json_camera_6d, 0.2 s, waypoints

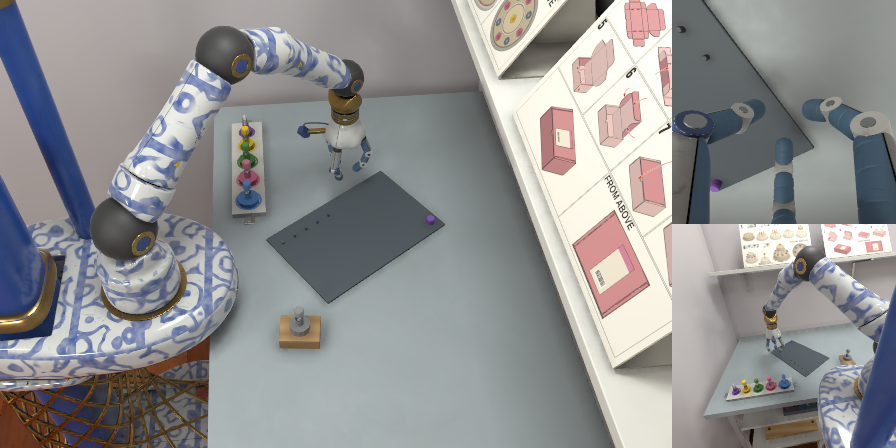R 19 -130 1621, 0 65 76, 41 -69 60, 38, tips 0 -27 147, 23 13 147, -23 13 146. Base. Camera 1220, 0 -65 -76
{"arm": {"position": [0.019, -0.130, 1.621], "rotation": [-0.913, -0.312, 0.264, 0.409, -0.690, 0.597], "gripper": 0.038, "thumb": [0.000, -0.027, 0.147], "index": [0.023, 0.013, 0.147], "middle": [-0.023, 0.013, 0.146]}, "base": [0.000, 0.000, 0.000]}

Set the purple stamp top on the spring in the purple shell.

{"arm": {"position": [0.074, -0.101, 1.606], "rotation": [-0.912, -0.309, 0.268, 0.410, -0.691, 0.595], "gripper": 0.038, "thumb": [0.000, -0.027, 0.147], "index": [0.024, 0.013, 0.146], "middle": [-0.024, 0.014, 0.146]}, "base": [0.000, 0.000, 0.000]}
